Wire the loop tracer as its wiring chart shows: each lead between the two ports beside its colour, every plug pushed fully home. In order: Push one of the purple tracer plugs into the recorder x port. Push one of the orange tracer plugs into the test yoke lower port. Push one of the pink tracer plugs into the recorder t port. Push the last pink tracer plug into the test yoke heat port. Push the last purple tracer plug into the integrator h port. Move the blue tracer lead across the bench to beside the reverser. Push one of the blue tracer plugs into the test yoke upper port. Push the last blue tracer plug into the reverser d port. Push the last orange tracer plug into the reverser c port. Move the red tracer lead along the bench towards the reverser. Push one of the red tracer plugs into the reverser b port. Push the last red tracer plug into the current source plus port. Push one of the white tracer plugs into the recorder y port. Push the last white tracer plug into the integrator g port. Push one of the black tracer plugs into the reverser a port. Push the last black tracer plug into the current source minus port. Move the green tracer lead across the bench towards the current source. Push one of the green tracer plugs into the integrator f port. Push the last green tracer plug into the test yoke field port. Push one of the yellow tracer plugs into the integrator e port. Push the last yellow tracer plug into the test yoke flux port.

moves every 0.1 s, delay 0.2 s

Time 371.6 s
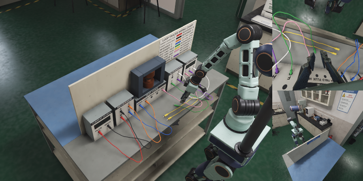C545 R583795522475597507472500404024e640652497

hold
hold
hold
R494503507
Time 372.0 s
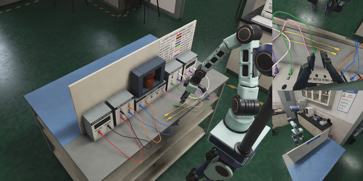C545 R583795522475597507472500404024e639652496

R487506514499500500500
R483509518
R483511518
R488515512501500500500
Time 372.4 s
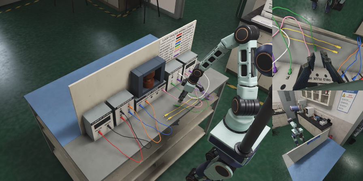C545 R579797526475597506472499404024e638654500

R494516506
R499510501
hold
hold
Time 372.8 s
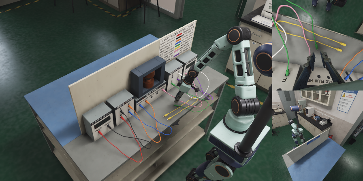C545 R575803531475597506472499404024e632660506

R500500500
R500501500
R500505500500501500500
R500509500500502500500
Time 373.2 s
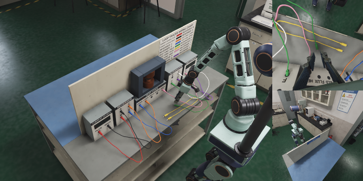C545 R575804531475597507472500404024e631660506

R499515500500502500500
R500518500501502500500
R500519500
R500518499
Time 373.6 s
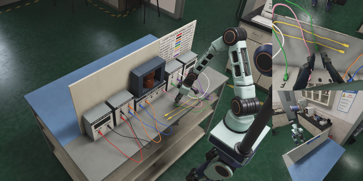C545 R575807531475597507470499405024e628662507

R502514499
R505508499
R506505498
R504503499
